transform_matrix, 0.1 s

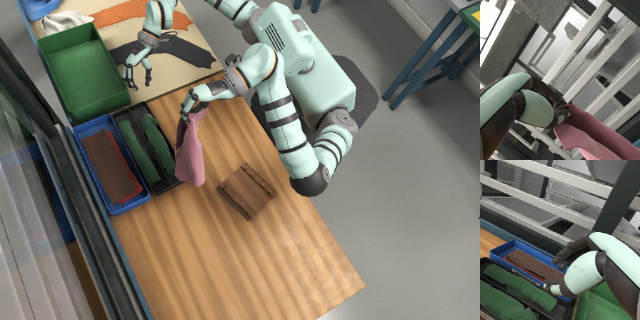R 612 -158 1017, 17 51 -84, 97 6 23, 25, tips 13 21 105, 18 58 105, 4 58 105. L 584 113 1222, 61 8 -78, -79 0 -62, 0, tips 12 -38 103, 16 -46 105, 3 -42 104. Base. Camera 741 506 1938, -27 -31 -91, -87 49 8
right matrix: -0.170 0.971 0.167 0.612 0.859 0.063 0.508 -0.158 0.483 0.230 -0.845 1.017; gripper: 0.025; thumb: 0.013 0.021 0.105; index: 0.018 0.058 0.105; middle: 0.004 0.058 0.105
left matrix: 0.048 -0.787 0.615 0.584 -0.997 0.003 0.081 0.113 -0.066 -0.617 -0.784 1.222; gripper: 0.000; thumb: 0.012 -0.038 0.103; index: 0.016 -0.046 0.105; middle: 0.003 -0.042 0.104
base: 0.000 0.000 0.000

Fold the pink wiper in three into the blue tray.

right matrix: -0.170 0.971 0.166 0.612 0.859 0.063 0.508 -0.158 0.483 0.229 -0.845 1.017
left thumb: 0.016 -0.052 0.095; index: 0.017 -0.034 0.100; middle: 0.004 -0.038 0.102
